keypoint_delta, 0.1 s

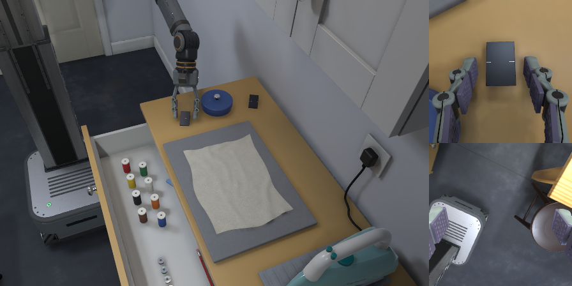R -661 723 577, 24 96 -15, -69 6 -72, 106. L -70 865 926, -1 87 -49, -100 1 4, 52. Camera 1739, 2 74 68, 100 -3 0

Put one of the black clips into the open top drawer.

R500500500500500500500500500 L500499500540501498460501501
